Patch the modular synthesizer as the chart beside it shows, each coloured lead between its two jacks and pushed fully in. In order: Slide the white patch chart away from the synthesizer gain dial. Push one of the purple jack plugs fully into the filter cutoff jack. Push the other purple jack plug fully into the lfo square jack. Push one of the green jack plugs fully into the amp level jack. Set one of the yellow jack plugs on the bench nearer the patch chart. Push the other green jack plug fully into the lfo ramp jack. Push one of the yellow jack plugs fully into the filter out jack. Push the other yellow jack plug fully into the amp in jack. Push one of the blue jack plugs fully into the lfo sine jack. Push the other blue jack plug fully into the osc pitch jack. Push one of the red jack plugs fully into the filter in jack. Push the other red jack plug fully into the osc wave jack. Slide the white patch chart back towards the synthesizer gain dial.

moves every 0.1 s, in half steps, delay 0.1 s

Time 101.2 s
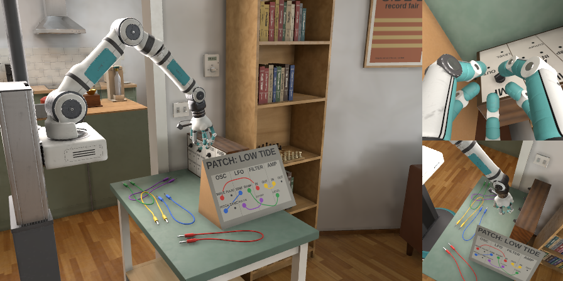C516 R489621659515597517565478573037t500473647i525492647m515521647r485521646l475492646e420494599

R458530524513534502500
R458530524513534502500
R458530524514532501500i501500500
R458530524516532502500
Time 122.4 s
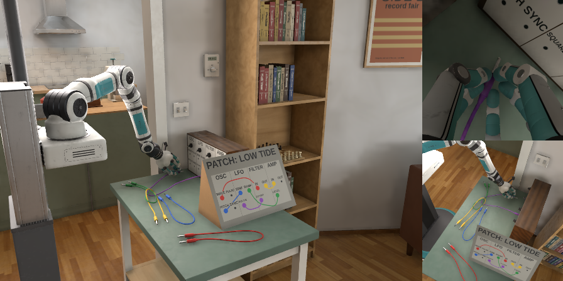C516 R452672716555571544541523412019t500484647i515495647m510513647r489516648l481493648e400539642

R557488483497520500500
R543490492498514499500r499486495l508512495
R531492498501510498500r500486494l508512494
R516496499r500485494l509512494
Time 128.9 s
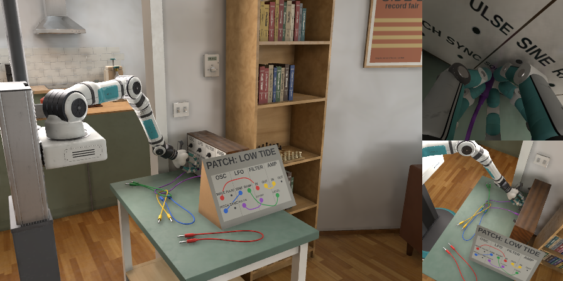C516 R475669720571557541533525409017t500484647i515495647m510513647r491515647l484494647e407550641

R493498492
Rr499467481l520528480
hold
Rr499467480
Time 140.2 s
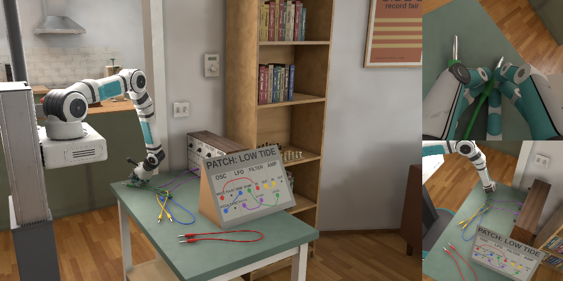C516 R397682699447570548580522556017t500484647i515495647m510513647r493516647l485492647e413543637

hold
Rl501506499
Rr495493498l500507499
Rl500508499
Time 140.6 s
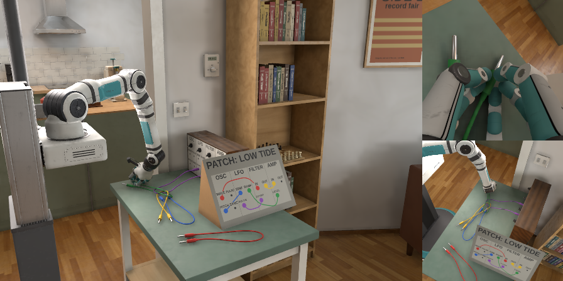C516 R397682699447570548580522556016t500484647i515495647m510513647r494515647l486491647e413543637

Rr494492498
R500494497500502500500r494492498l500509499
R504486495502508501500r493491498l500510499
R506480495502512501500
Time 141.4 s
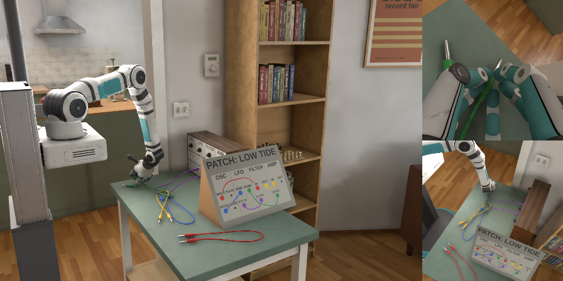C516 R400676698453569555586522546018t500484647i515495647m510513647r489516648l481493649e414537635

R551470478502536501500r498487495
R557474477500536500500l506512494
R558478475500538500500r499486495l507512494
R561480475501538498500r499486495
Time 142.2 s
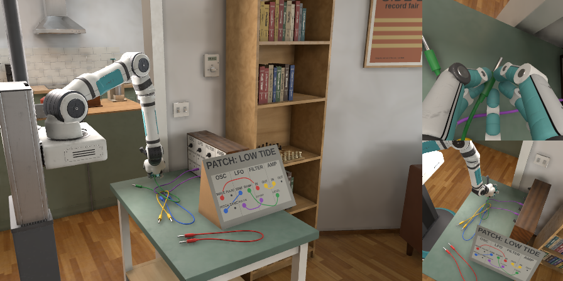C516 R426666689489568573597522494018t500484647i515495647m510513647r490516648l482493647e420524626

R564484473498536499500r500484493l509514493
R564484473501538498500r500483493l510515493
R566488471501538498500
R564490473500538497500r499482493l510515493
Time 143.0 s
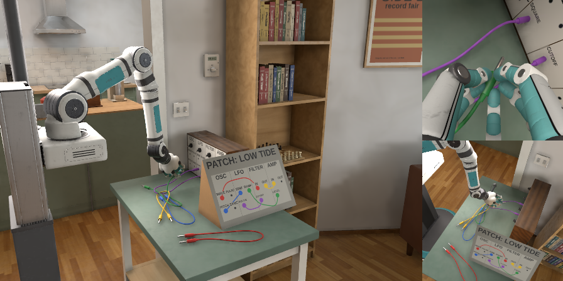C516 R456662678530568567579521443017t500484647i515495647m510513647r491515647l484493647e424519621

R565504476500536500500r498480491
R565508478500536500500
R565514478497538500500l510518491
R564520480499538502500r498479491
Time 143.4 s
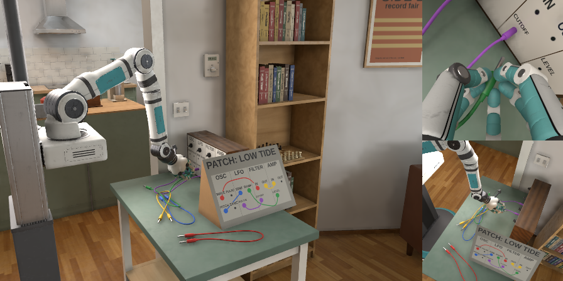C516 R471663673547568556560521423017t500484647i515495647m510513647r491515647l484493647e426521620

R563522482499536502500
R555520486499530502500l510519491
R544516490500524503500r498478490
R532510494502518501500l510519490
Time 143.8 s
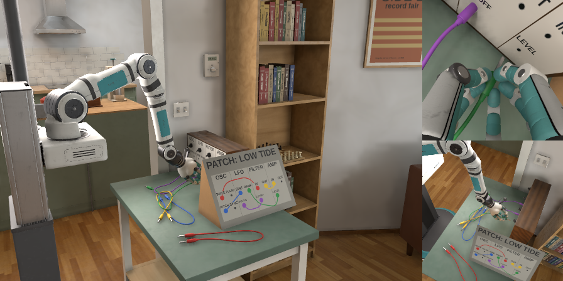C516 R485668669559570541538521410017t500484647i515495647m510513647r491515647l484493647e428527621

R524504495500514500500r497477490l510520490
R512502497500508500500
Rr497477489
Rr497476489l510521490
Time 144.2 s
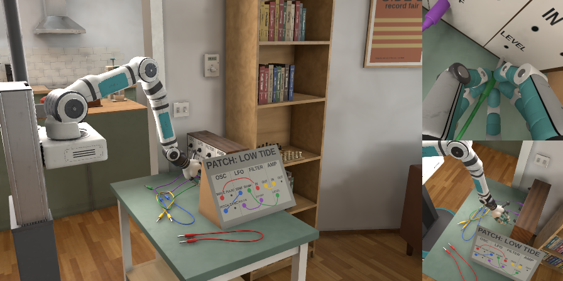C516 R491670668562570535528522407017t500484647i515495647m510513647r491515647l484493647e429530622

hold
hold
Rr497475489
R501496498l510522489
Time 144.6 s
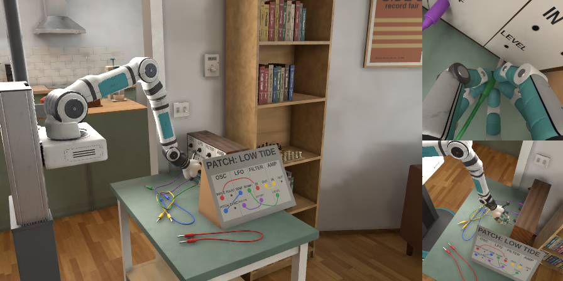C516 R491670668562570535528522407017t500484647i515495647m510513647r491515647l484493647e429530622

R508496503499496504500r497475488
R515496506497494508500r497474488
R517496507496494505500l511523489
R514496508
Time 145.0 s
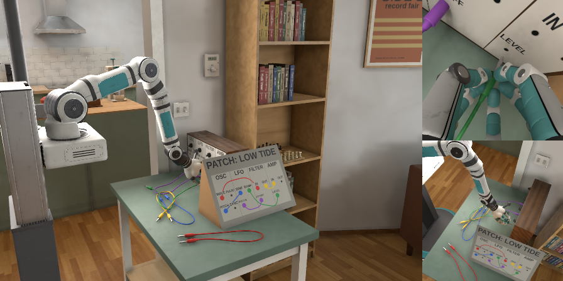C516 R493670669559572536530522407017t500484647i515495647m510513647r491515647l484493647e430529620

R511496505r496473487l511523488
R510498503l511524488
R510496503
R509496504
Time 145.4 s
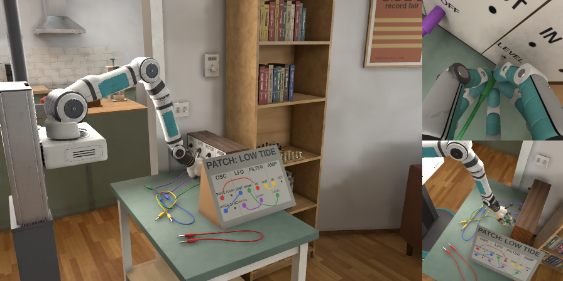C516 R495670671558573536531521407017t500484647i515495647m510513647r491515647l484493647e431530620

R506496502r496472487
Rr496472486l512525487
hold
Rr496471486
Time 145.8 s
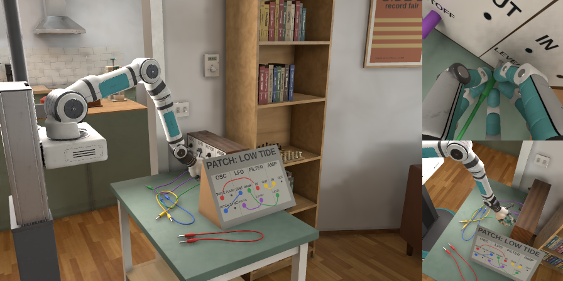C516 R497669672558573536531521407017t500484647i515495647m510513647r491515647l484493647e431530620

hold
Rr496471485l512526487
hold
Rr496470485l512526486
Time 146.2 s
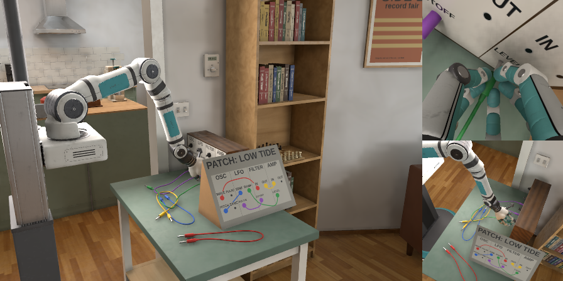C516 R497669672558573536531521407017t500484647i515495647m510513647r491515647l484493647e431530620

R500496497502502497500l513527486
R503496500507502488500
R504496501513502479500r496470484
R506498502516502475500r496469484l513527485
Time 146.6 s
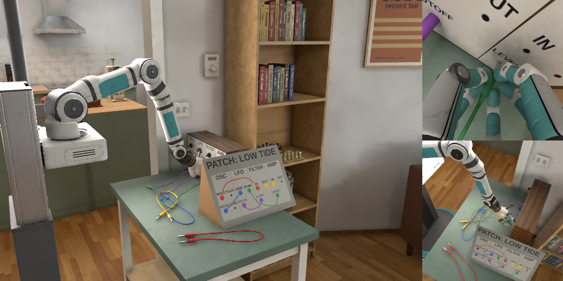C516 R497669672561570537531522407017t500484647i515495647m510513647r491515647l484493647e431531621

R511496505515502476500
R516494509509502484500r497469483l515528484
R517494510r498469483
R517492507
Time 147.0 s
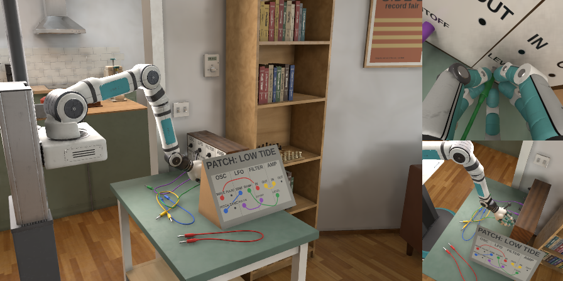C516 R499669673571557541533525409018t500484647i515495647m510513647r489515648l482494648e431537622

R520492510r499467482l517527483
R522494511l518527483
R523494512r500466481l519527482
R517494510
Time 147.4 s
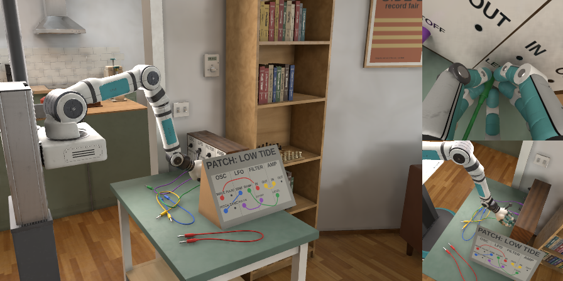C516 R500669674571557541533525409018t500484647i515495647m510513647r489516648l481495648e432538622

R514492508r500466480l520527481
Rr501465480
Rl521527481
Rr501465479l521527480
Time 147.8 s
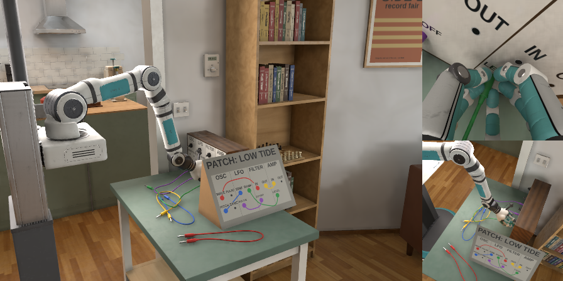C516 R501669675571557541532525409018t500484647i515495647m510513647r489516648l481494648e432538622

Rr502465479l522527480
R511494505r502464479
R504494501r502464478l523527479
R498496499r502464478
R495498496
R495496496r502464478l523527479
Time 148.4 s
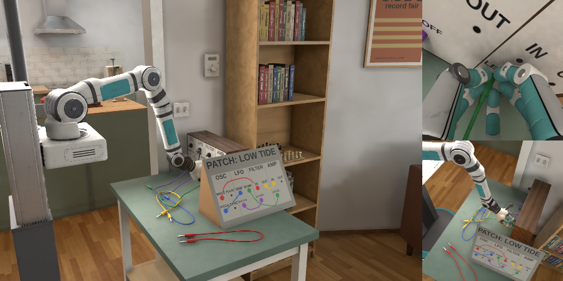C516 R501669674572556541533525409017t500484647i515495647m510513647r490515647l483494647e432538622

R495496496r502464477l523528478
Rr501463477
hold
Rl522528478
Rt500502500r497490495l502507496
Rr496505500l494498500
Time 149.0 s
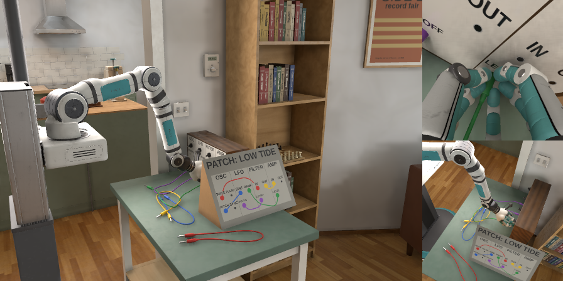C516 R501669674572556542533525409017t500484647i515495647m510513647r491515647l484494647e432539623

hold
Rr496505500l494499500
Rr496505499l493500499
Rr496506500l495499500
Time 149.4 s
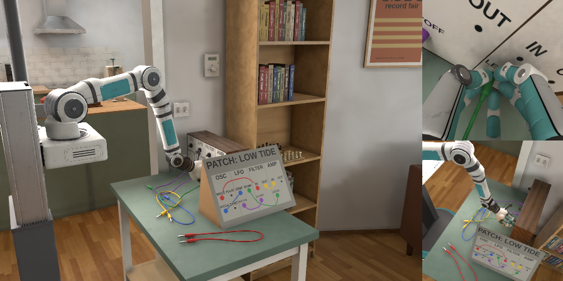C516 R500669674572556542533525409020t500486647i515495647m510513647r488520647l478492647e431538623

Rr498502500l498499500
Rr499500501l500500501
Rr500498500
Rl500501500
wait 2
R492490497493494502500
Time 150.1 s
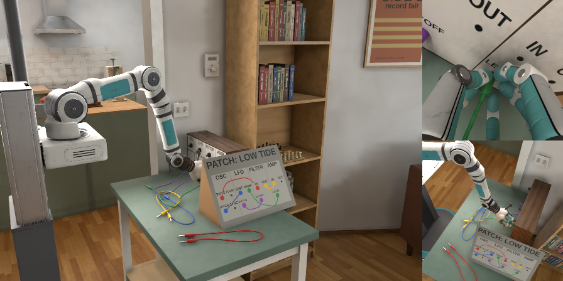C516 R501669674572556542533525409022t500486647i515495647m510513647r485522647l475492647e431538623

R485482497484490505500
R478478496477486508500
R474476498472482507500
R474478496472478507500
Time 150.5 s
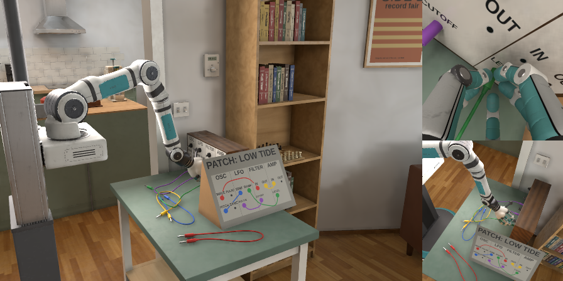C516 R497666674566564539540515409022t500486647i515495647m510513647r485522647l475492647e430532622

R475480494473476510500
R476482492474476508500
R476484492476476509500
R478488493476474509500
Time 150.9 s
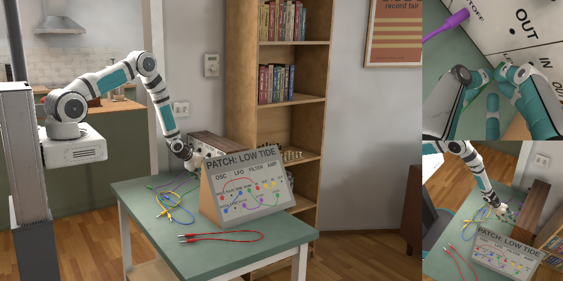C516 R490663673554577536557498418022t500486647i515495647m510513647r485522647l475492647e427522619

R480488493477472508500
R480490490480472507500
R481490491481472509500
R483492490481470509500
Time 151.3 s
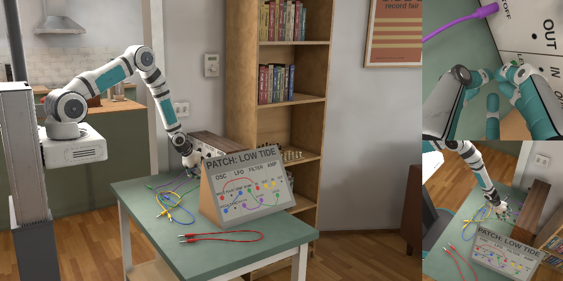C516 R486661672543584533571490431022t500486647i515495647m510513647r485522647l475492647e427518617

R484494488483470510500
R485496487483470510500
R486496485483470510500
R488496486486468509500
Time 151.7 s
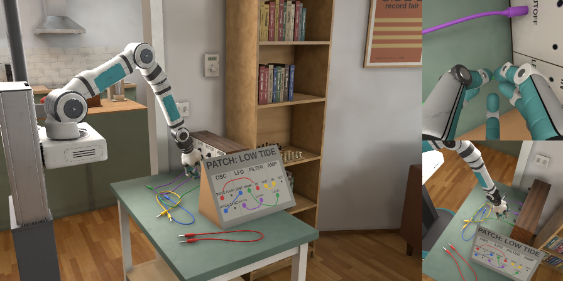C516 R482660669530591529586487451022t500486647i515495647m510513647r485522647l475492647e427515615

R489496485487468511500
R487496483490468510500
R487496483490466510500
R489498485490466510500
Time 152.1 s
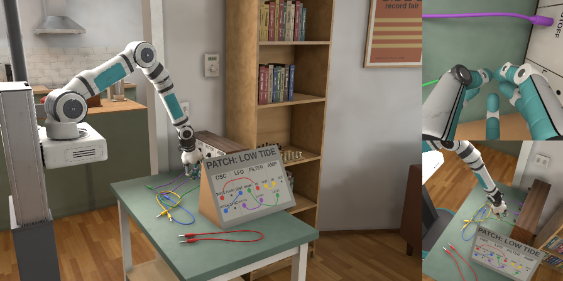C516 R479660666517595526596490474022t500486647i515495647m510513647r485522647l475492647e429514613

R490500483492466511500
R489500482492466511500
R490498480493466510500
R487498481495466511500
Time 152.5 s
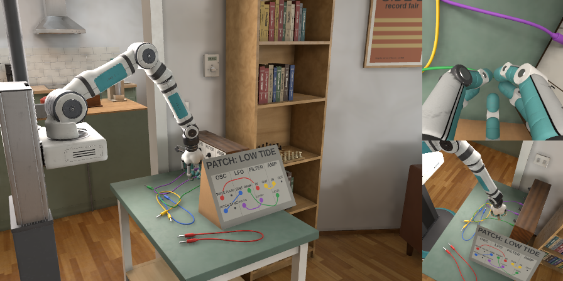C516 R477660663503597522600497501022t500486647i515495647m510513647r485522647l475492647e431515611

R487500481496466512500
R488500479496466512500
R489500477496466512500
R488500479497466510500
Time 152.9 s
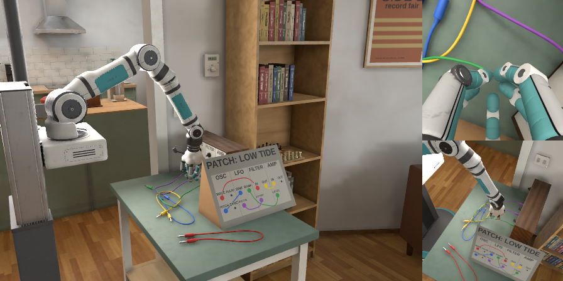C516 R474661659489598518596506526022t500486647i515495647m510513647r485522647l475492647e433517610

R487500478499466512500
R487500478499466512500
R488500476499466512500
R488500479499466512500
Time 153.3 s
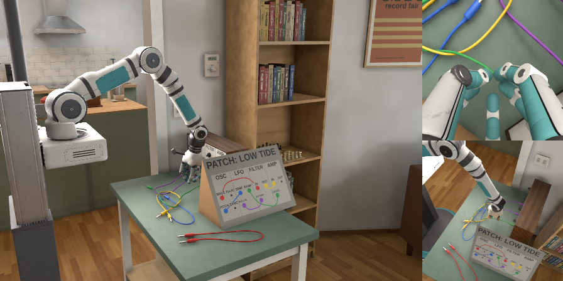C516 R471661654477597512585514550022t500486647i515495647m510513647r485522647l475492647e435519609

R488500479499466512500
R487500478501466513500
R487500478501466513500
R488500476500466510500
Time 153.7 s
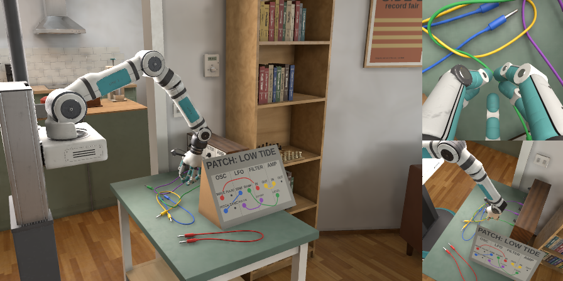C516 R467662649465594503565522573022t500486647i515495647m510513647r485522647l475492647e438523609

R488500476500466510500
R488500476501466513500
R487500478501466513500
R487502478499466512500
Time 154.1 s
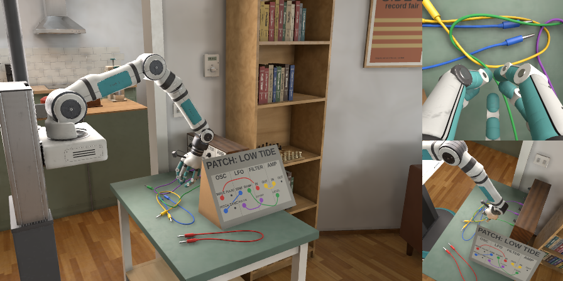C516 R465662645458591495545526585022t500486647i515495647m510513647r485522647l475492647e439526609

R489502477499466512500
R489500477501466513500
R488500476501466513500
R487500478499466512500
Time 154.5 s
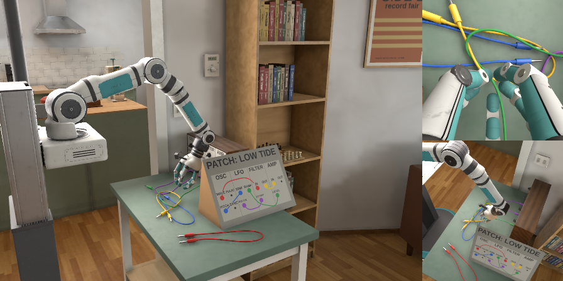C516 R463662640453587483519529594022t500486647i515495647m510513647r485522647l475492647e439530610

R488500479499466512500
R488500479501466513500
R489502477501466513500
R491502479499466512500
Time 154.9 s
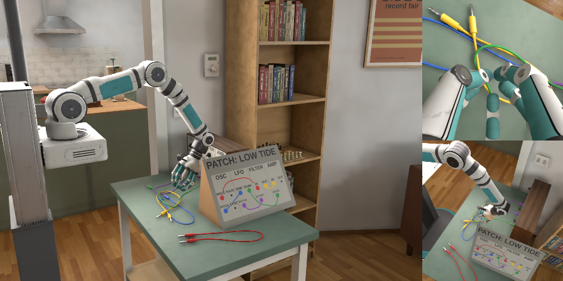C516 R460663634451582469488529595022t500486647i515495647m510513647r485522647l475492647e439534613

R490500480499466512500
R488500479498468513500
R488502479499468514500
R490502480499466514500
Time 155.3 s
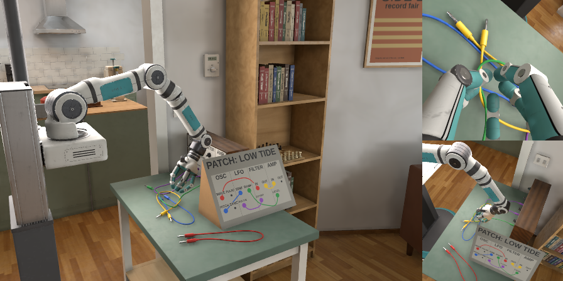C516 R458663630452577457465528590022t500486647i515495647m510513647r485522647l475492647e438536615

R491500481498466513500
R491502481498470513500
R492502484499474512500
R495500486499480509500
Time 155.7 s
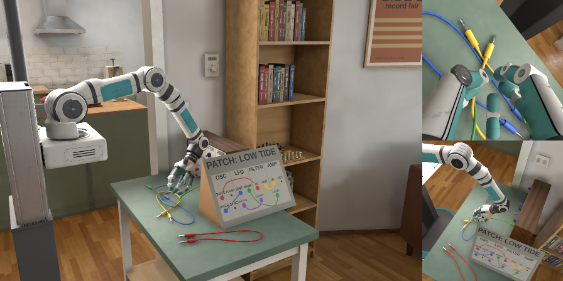C516 R456664626456572446442524578022t500486647i515495647m510513647r485522647l475492647e437539617

R495498489498486506500
hold
hold
R498498499500500500500
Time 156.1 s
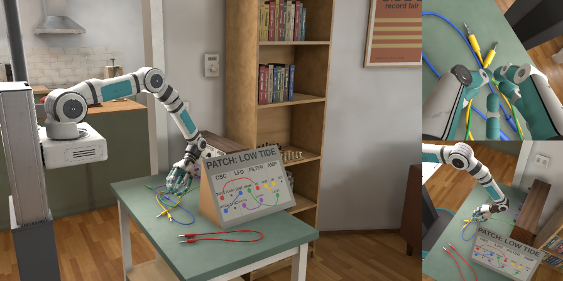C516 R456664625459570441435523573022t500486647i515495647m510513647r485522647l475492647e436540619

hold
hold
R500500497
R491504486
R478510466
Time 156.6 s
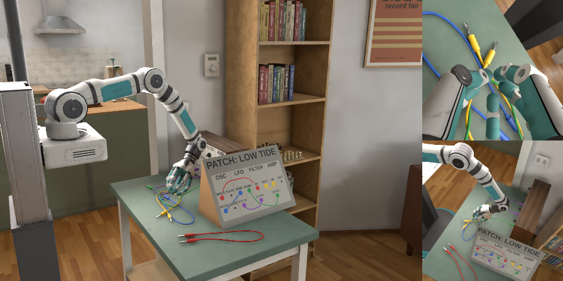C516 R455664625459569441435523573022t500486647i515495647m510513647r485522647l475492647e436540619

R465520447
R454530434
R452536433
R461538444502500501500
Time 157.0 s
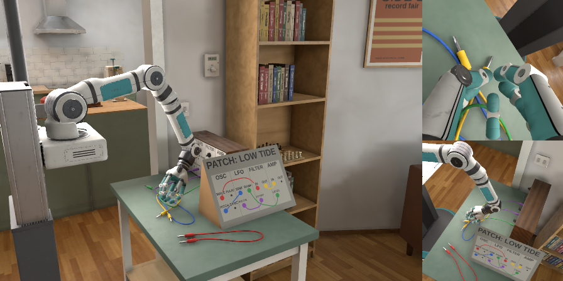C516 R446671612458569441435523573022t500486647i515495647m510513647r485522647l475492647e437537617

R471536462
R482530474
R489524485
R494520491
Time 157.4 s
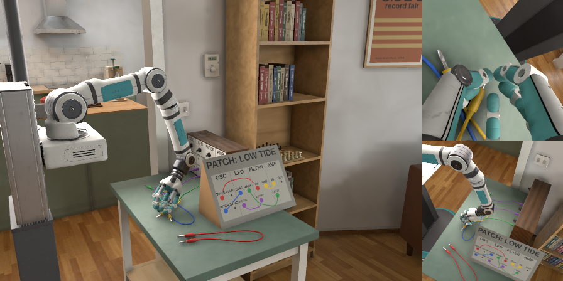C516 R442677606458569442435522573022t500486647i515495647m510513647r485522647l475492647e438540616

R500514500
R505508506l493499502
R510504510l486498504
R514502515l485500505
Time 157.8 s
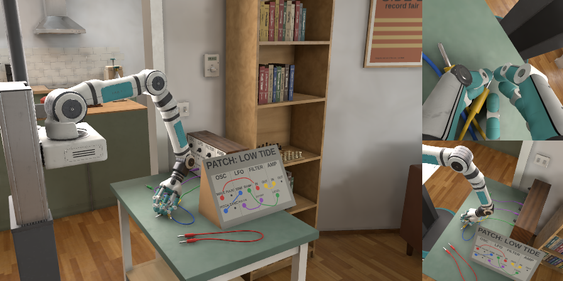C516 R443679607459570442435522573022t500486647i515495647m510513647r485522647l480492645e438542617

R513502517l484502505
R511502515l484502504
R509500511l484502504
hold
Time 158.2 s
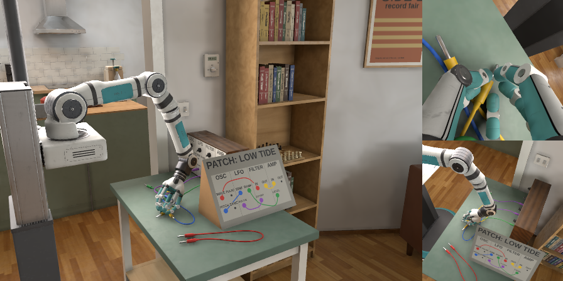C516 R445680610458569441435522573022t500486647i515495647m510513647r485522647l476492647e438544617

hold
Rl486503502
Rl487503502
R503504502t500498500r502497500l504501500
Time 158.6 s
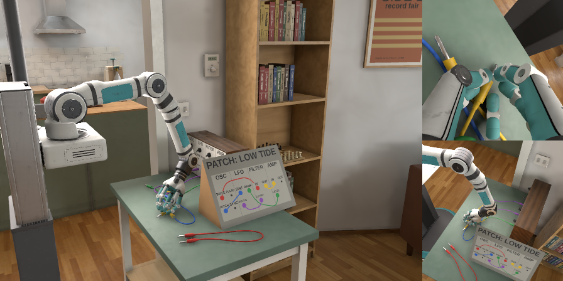C516 R445679610458569442435522573022t500486647i515495647m510513647r485522647l475492647e438545617

R503506502500502500500r504494500l506502500
R503508502500506500500r502496500l504502500
R502508501502506501500r502495500l503503501
R500508500502504501500r502494500l502504501
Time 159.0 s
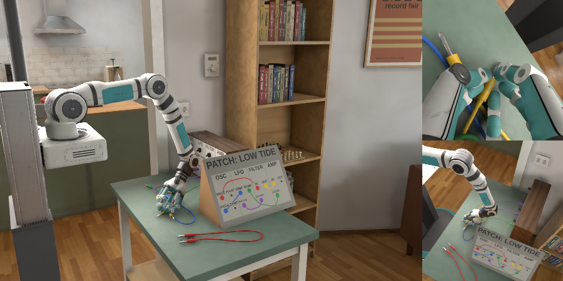C516 R446681611457570443437522574020t500484647i515495647m510513647r489519647l483491646e438546617

R500508500r501493500l501505501
R500508500r499493500l500505501
Rr499493499l498505501
hold
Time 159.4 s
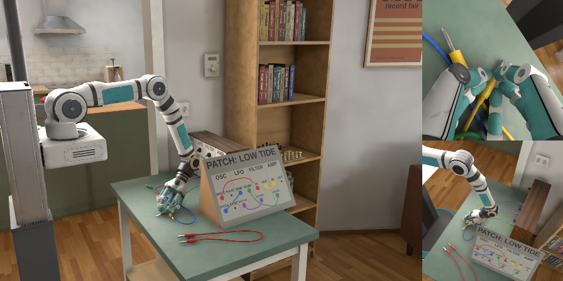C516 R446682612456570444438522575017t500484647i515495647m510513647r494516647l488490646e439547617

Rr497494499l495509501
R498502496r496494499l495510501
Rr495493499l494510502
Rl494508502
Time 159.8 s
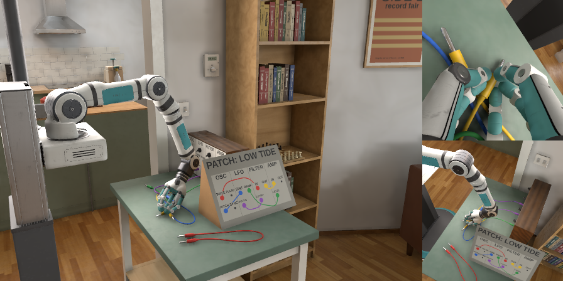C516 R446682612456570444438522575017t500484647i515495647m510513647r494515647l488490646e439547617

Rr494492498l494509501
Rr494492498l494510501
Rr493492498l493510501
Rr493491498l493511501
